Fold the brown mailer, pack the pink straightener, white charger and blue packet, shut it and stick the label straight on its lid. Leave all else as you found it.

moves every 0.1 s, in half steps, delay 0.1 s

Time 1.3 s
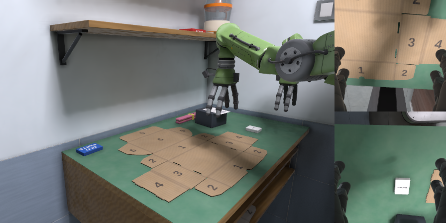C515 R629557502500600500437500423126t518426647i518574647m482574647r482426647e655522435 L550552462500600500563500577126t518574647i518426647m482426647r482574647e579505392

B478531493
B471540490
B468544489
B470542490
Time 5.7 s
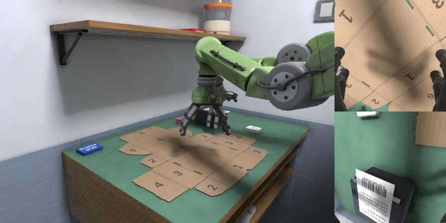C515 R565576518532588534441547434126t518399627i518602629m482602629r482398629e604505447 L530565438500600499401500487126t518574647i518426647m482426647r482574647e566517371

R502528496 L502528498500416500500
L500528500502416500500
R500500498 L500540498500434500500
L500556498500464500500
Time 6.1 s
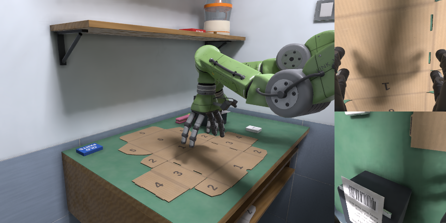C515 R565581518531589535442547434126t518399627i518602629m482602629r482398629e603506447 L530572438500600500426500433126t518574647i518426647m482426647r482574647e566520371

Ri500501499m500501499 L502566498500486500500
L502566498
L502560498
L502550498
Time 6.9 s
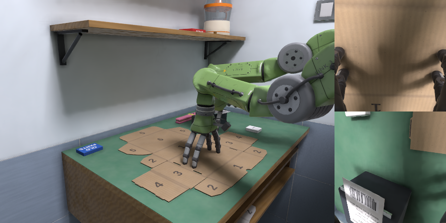C515 R566580517531588535442547434126t518399627i518604628m482604628r482398629e603506448 L530588439500600501434500425126t519576646i518426646m482426646r482576646e566523371

Lt500497501r500497501
hold
Ri500499500m500499500 Lt499496501
R498502502i500499500 Lt499496502r500496502
Ri500499500
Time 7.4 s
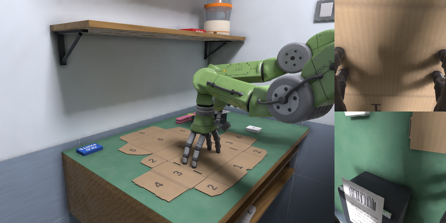C515 R565580517531589535442547434126t518399627i518602629m482602629r482398629e603505448 L530588439500600501434501425126t519576645i518426646m482426646r482576646e566523371

Lt499495503
Lr500495502
Rm500501499
R496502498i500502498 Lt499494502m500501501r500495502
R487504489 Li500501501r500495502
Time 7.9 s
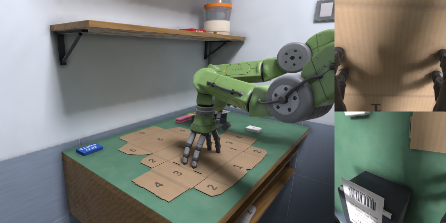C515 R565580517531589535441546434126t518399627i518601630m482601629r482398629e603505448 L530588439500600500434500425126t519575646i518426646m482426646r482575646e566523371

R483500481m500502499
R485484483i500503497m500502498 Lt499494502r500494502
R489468487i500506496m500506496
R487456489i500508494m500508493 Lt499493502
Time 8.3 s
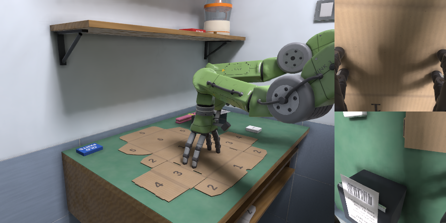C515 R563578515531588536441547434126t518399627i518596633m482596633r482398629e602505446 L530588439500600500434500425126t519575646i518426647m482426647r482575646e566523371

R483456483496500502500i500509493m500509492
R474456473492500506500i500510491m500510490 Lt499493503r500493503
R468464464486500509500i500511490m500511488 Lt499492503
R459476454486500509500i500512489m500512487 Lm500502500
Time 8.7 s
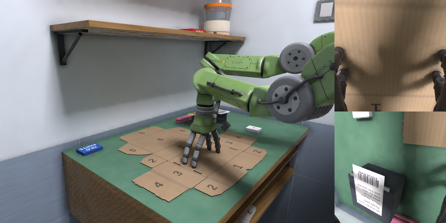C515 R560568511528590533440544433126t518399627i518597633m482598633r482398629e603505444 L530588439500600501434500425126t519575646i518426647m482426647r482575646e566524371

R455492450490500507500i500514488m500509490 Lt499492503
R453502453i500504497m500503496 Lr500493503
R455508454i500499501m500499500 Lt499492503i500502501
R459520456i500494505 Lt499492503
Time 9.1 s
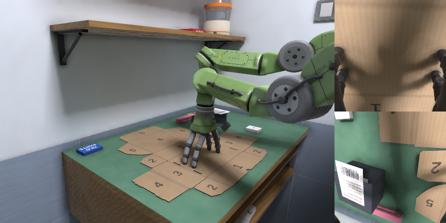C515 R551567501525593528439537430126t518399627i518608623m482603628r482398629e600504442 L530588439500600500434500425126t518575646i518425646m482425646r482574647e566523371

R464532460m500500499 Li500503501
R470544468 Lt499492503
R477552475 Lm500503502
R481552483 Li500504501r500493502
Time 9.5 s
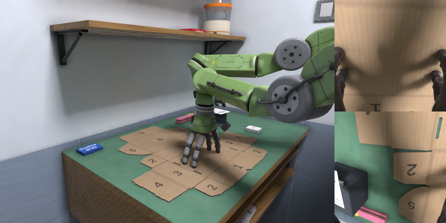C515 R544574493525593528439538431126t518399627i518602629m482599633r482398629e595503439 L530588439500600500434500425126t518575647i518425646m482425646r482574647e566523371

R487538489
R494490498 Lt499491503m500504502
R502444508 Li500504502
R515426521
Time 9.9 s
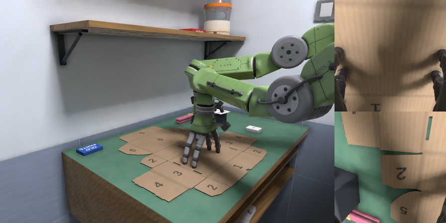C515 R542574491525593528439538430126t518399627i518602629m482598633r482398629e593502438 L530588439499600500434500425126t519575647i518425646m482425646r482574646e566523371

R532432530
R548446535 Li500505502m500505502
R564464532 Lr500493503
R587486513
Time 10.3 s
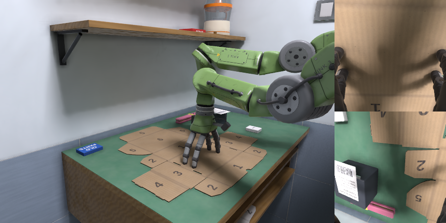C515 R550563497524593528439537430126t518399627i518602629m482598633r482398629e599504439 L530588439500600500434500425126t518575647i518425646m482425646r482574646e566523371

R606502492 Li500505502
R615512475 Lt499490503m500505502
R612516470
R608522468
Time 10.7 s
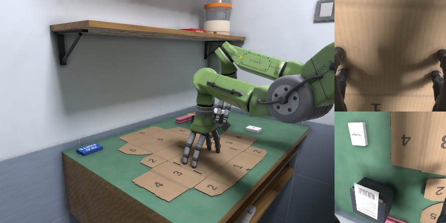C515 R575563493523593529439537430126t518399627i518602629m482598633r482398629e620517430 L530588439500600500434500425126t518575646i518425646m482425647r482574647e566523371

R604528468 Lm500506502
R596540470
R589550473 Li500506503r500492503
R579558474 Lt499489504
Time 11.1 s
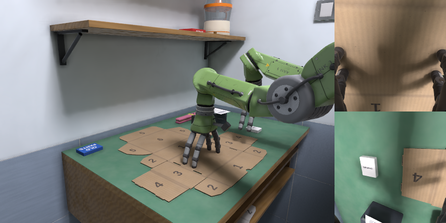C515 R593569487524593528439537430126t518399627i518602629m482598633r482398629e634523422 L530588439499600500434500425126t518575646i518425646m482425646r482574647e566523371

R565560476
R537558482
R511550485 Lt499489503
R491532484
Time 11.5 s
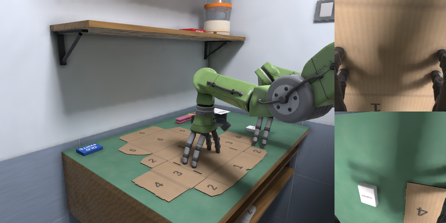C515 R605581482524593528439537430126t518399627i518602629m482598633r482398629e645529413 L530588439500600500434500425126t518574647i518425647m482426646r482574647e566523371

R483508485 Lm500506502
R487488487m500506494
R489472491i500505496m500508491
R489462491i500508494m500510489 Li500506502
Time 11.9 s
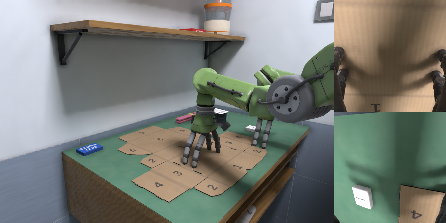C515 R604581480525593529439538431126t518399627i518596633m482595635r482398629e646529412 L530588439500600500434500425126t518574646i518426647m482426646r482575647e566523371

R485458489i500509493m500511487
R479458481i500510492m500512485 Li500506502r500491503
R473456476i500512490m500509488 Lt499488504
R468462468i500513488m500503495
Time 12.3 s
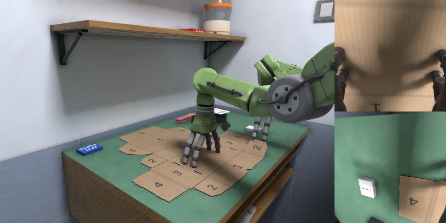C515 R601572477525593529439538430126t518399627i518595635m482603629r482398629e645527412 L530588439500600500434500425126t518574646i518426647m482426646r482575647e566523371

R462472460i500514487m500499500
R457488454i500514486 Li500507502
R457500454i500512488m500502498
R457508456m500502497
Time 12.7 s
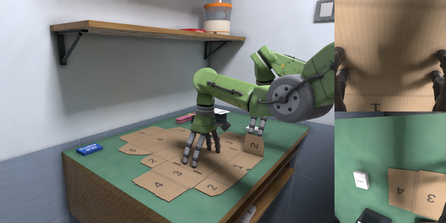C515 R594566469524593528439537430126t518399627i518609623m482600632r482398629e643524413 L530588439500600500434500425126t518574646i518425646m482426646r482574647e566523371

R460514458i500501498 Lt499488504
R464526462i500501498
R466536468i500501498
R472544474i500500497 Li500508503r500491502
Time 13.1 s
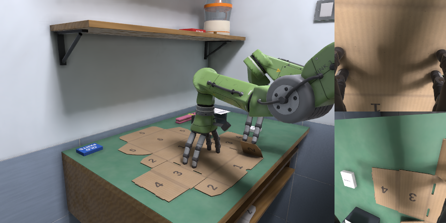C515 R586570460525593528439538430126t518399627i518606625m482599633r482398629e640525412 L530588439499600500434500425126t518574646i518425646m482426646r482574647e566523371

R477548477i500500497
R483548485i500500497
R489534491i500500495 Lm500507503
R496488498i500500498m500506494 Lr500493503
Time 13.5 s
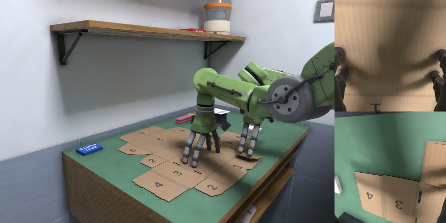C515 R582579456525593528439538431126t518399627i518604628m482598633r482398629e638528412 L530588439499600500434500425126t518574647i518425646m482426646r482573646e566523371

R500444506i500499500m500507492
R513428519i500499500m500508491 Li500508504
R524432535m500504495
R531446552m500502497
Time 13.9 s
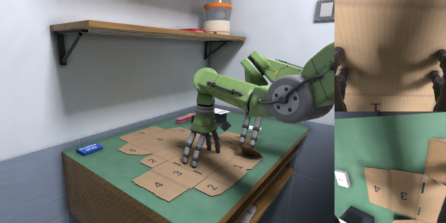C515 R584568458524593528439537430126t518399627i518599632m482601631r482398629e638525412 L530588439499600500434500425126t518574647i518426647m482426647r482573647e566523371

R532462568m500501498 Li500508503r500494503
R523482589m500502497
R514498605
R516514611 Lt500488504
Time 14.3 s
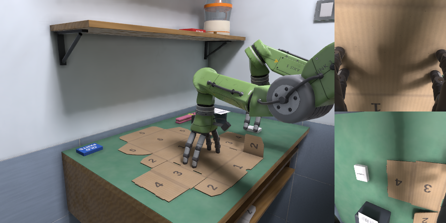C515 R590561474524593528439537430126t518399627i518599633m482598633r482398629e638522415 L530588439499600501434500425126t518574647i518426647m482426647r482573647e566523371

R522522611 Li500508502r500494502
R526528611
R524528609
R524528609 Lt499489504m500506502
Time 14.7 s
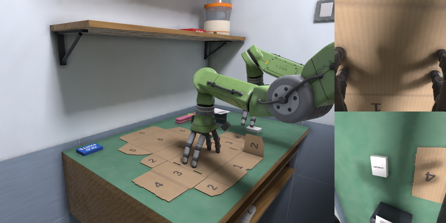C515 R596566497525593527439537430126t518399627i518599633m482598633r482398629e633523425 L530588439499600500434500425126t518574647i518426646m482426647r482574647e566523371

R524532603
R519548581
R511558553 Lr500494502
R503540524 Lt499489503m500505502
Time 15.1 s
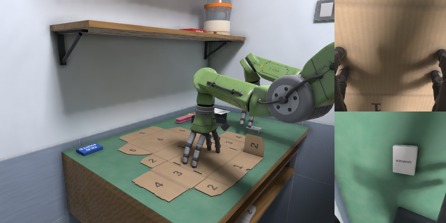C515 R601574516525593527439537430126t518399627i518599633m482598633r482398629e630522436 L530588439500600500434500425126t518574647i518427646m482427647r482574647e566523371

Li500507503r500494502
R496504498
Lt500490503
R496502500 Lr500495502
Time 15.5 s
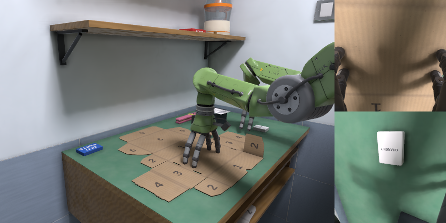C515 R602577518525593528439537430126t518399627i518599633m482598633r482398629e630522438 L530588439500600500434500425126t518574647i518426647m482426647r482573647e566523371

hold
R480498497502500498500
R441488487506500496500
R407480483508500494500
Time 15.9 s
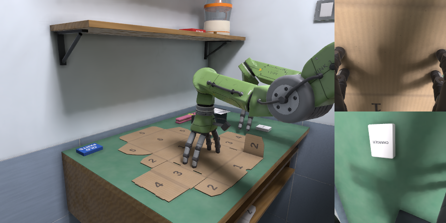C515 R599576517525592529439539431126t518399627i518599633m482598633r482398629e630522438 L530588439500600500434500425126t519574647i518426647m482427647r482574647e566523371

R393482488508500494500 Lm500504501
R396492496506500494500 Lt499491503
R402498508506500496500 Li500506502
R415510513504500498500
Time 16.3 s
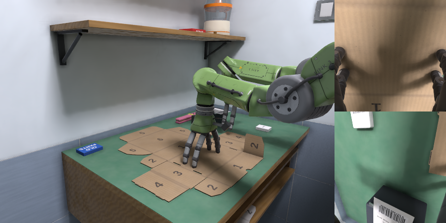C515 R578573515530589534441545433126t518399627i518599633m482598633r482398629e616516441 L530588439500600500434500425126t519574647i518426647m482427647r482574647e566523371

R435530512
R454538503
R469524490 Lm500504502
R477504481 Li500506503
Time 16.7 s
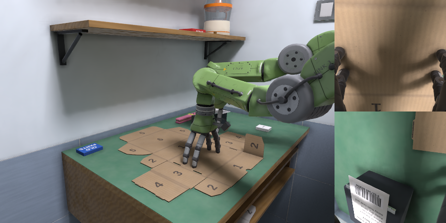C515 R565579517531588535441547434126t518399627i518599633m482598633r482398629e604506447 L530588439500600500434500425126t519574647i518426647m482426646r482574647e566523371

R483484481
R481470481
R477468477496500504500 Lr500495501
R472474470490500507500i500505494m500506494 Li500506502
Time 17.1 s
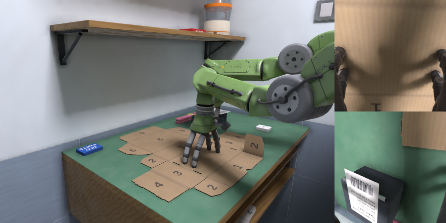C515 R560573512529589534441545433126t518399627i518598633m482598633r482398629e602506444 L530588439500600500434500425126t519574647i518426647m482426647r482574647e566523371

R468482464488500509500i500506493m500507493 Lt499492503
R462488460488500509500i500506492m500508491 Lm500503501
R459492456i500506491m500508490
R459498456i500507489m500507490 Lr500496502
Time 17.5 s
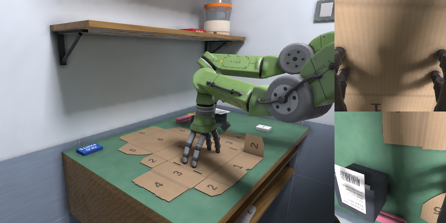C515 R554570504525593528439538431126t518399627i518600632m482600632r482398629e601506443 L530588439500600500434500425126t518574647i518427647m482426647r482574646e566523371

R461510456i500504495m500507490 Li500505502
R464522460i500502497m500508488
R466534464i500501498m500509487 Lr500495502
R472542470i500501498m500510485
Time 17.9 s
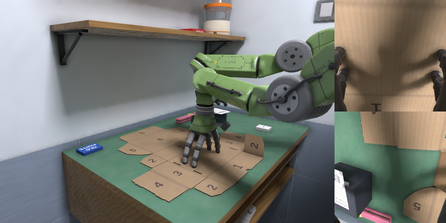C515 R546573495525593528439538431126t518399627i518601631m482604628r482398629e596504440 L530588439500600500434500425126t518574647i518426647m482426647r482574646e566523371

R481544481m500509485e476476499
R487526489m500507487e484480501 Lt499492503
R492476496i500504495m500497502e504502494
R500438504i500505494m500492508
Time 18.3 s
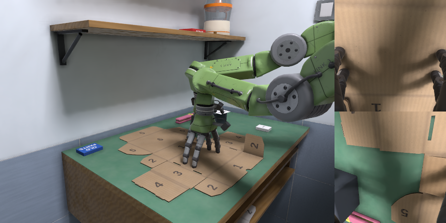C515 R543579491525593528439538430126t518399627i518598633m482612619r482398629e592500439 L530588439500600500434500425126t518574647i518426647m482426647r482574646e566523371

R515426519i500506492m500492508 Li500505501r500496502
R532436532i500506492m500496503
R547448543i500504496
R563462547i500502497 Lt499493503
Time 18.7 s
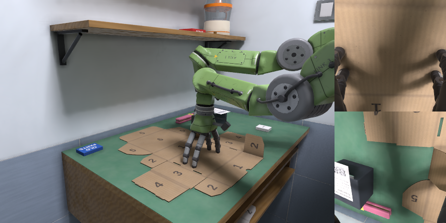C515 R547565496524593528439537430126t518399627i518601631m482599632r482398629e596503439 L530588439500600500434500425126t518574647i518426646m482426647r482574647e566523371

R582478539 Lr500496502
R598494532 Lm500502501
R604510530 Lt499493502i500504502
R604520532
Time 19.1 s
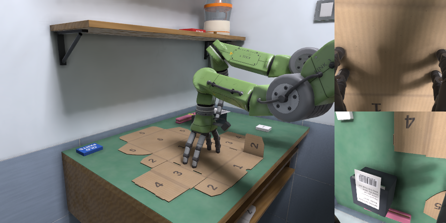C515 R565561504524593528438537430126t518399627i518599633m482598633r482398629e608509439 L530588439500600500434500425126t518574647i518427646m482426647r482574647e566523371

R604526534
R602532536
R598540540 Li500504502
R587548543
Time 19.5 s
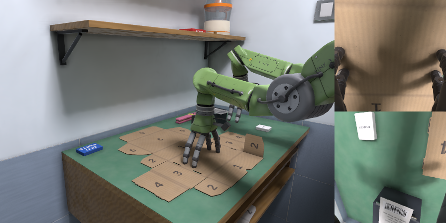C515 R588566511524593528439537430126t518399627i518599633m482598633r482398629e622517438 L530588439500600500434500425126t518574647i518426646m482426647r482574647e566523371

R568558540
R548554529 Li500504502
R523530513
R504508504 Lt499494502
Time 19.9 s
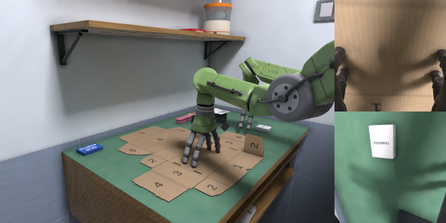C515 R601577518524593528438537430126t518399627i518598633m482598633r482398629e630521438 L530588439500600500434500425126t518574647i518426647m482426647r482574647e566523371

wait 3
Lr500495501
R496502500
Lm500501501
R496500500
Li500503501
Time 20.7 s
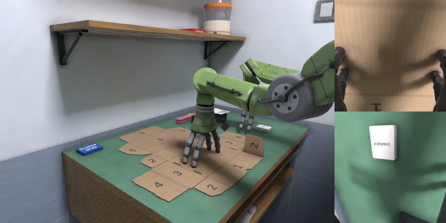C515 R601577518524593528439537430126t518399627i518598633m482598633r482398629e630522438 L530588439500600500434500425126t518574646i518426647m482426647r482574646e566523371

hold
R498502500
R498512500 Lr500496502
R496524498
R496530498
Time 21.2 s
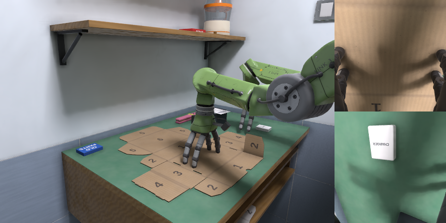C515 R601579518525593528439537430126t518399627i518598633m482598633r482398629e630522438 L530588439500600500434500425126t518574646i518426647m482426647r482574646e566523371

R496530498
R489522491
R481508481m500505495
R483494481i500505494m500506493
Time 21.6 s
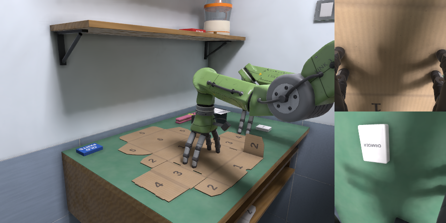C515 R600583516524593528438537430126t518399627i518598633m482598633r482398629e630523438 L530588439500600501434500425126t518574646i518426647m482426647r482574647e566523371

R489478489i500507491m500508491
R491466490i500510489m500510489
R489460489i500511487m500511487 Lm500501500
R485460485i500512485m500512485
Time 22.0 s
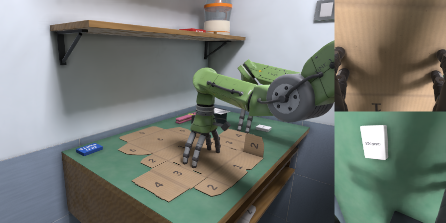C515 R598578514524593528439537431126t518399627i518598633m482598633r482398629e630522436 L530588439500600501434500425126t518575646i518426647m482426647r482574646e566523371

R483462485i500504494m500504495
R483468483i500501499m500501499 Lt500493503
R481470483i500499500m500499500
R500486502
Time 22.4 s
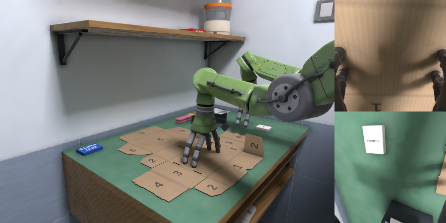C515 R595569510524593528439537430126t518399627i518601631m482601631r482398629e628521435 L530588439500600500434500425126t518574647i518426647m482426647r482574647e566523371

R522506529
R530528538
R526548533
R517560521
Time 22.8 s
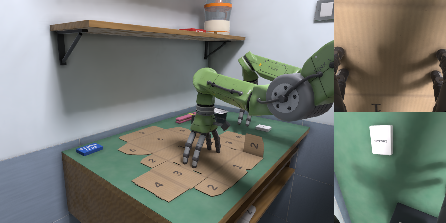C515 R599572516525593528439537430126t518399627i518598633m482598633r482398629e629521437 L530588439500600500434500425126t519574647i518426646m482426646r482574647e566523371

R507560512 Lt499494502
R494542496 Li500503502
R483514483
R479484477
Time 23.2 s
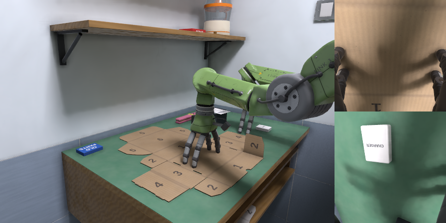C515 R600582517525593528439537430126t518399627i518598633m482598633r482398629e630523438 L530588439500600500434500425126t519574647i518426647m482426647r482574647e566523371

R483464483
R479456477494500504500i500508492m500508492
R474460473490500509500i500505495m500505495 Li500503501
R470488470490500509500
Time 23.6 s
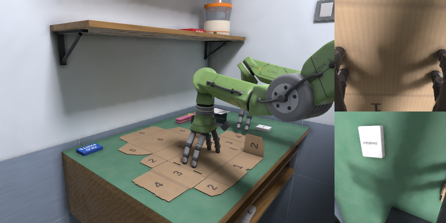C515 R596575512522594526438535430126t518399627i518599633m482598633r482398629e629522436 L530588439500600500434500425126t518574647i518426647m482426647r482574647e566523371

R468520468490500507500m500504496
R466538466500500498500 Li500503501
R466542464511500489500
R472532470508500494500
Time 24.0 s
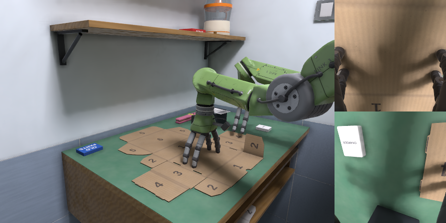C515 R589580504523594526438534430126t518399627i518598633m482598633r482398629e628523432 L530588439500600500434500425126t518574647i518426647m482426647r482574647e566523371

R481514481494500504500
R485492487485500513500 Li500503501
R485476487479500517500 Lt499495502
R479466479481500517500
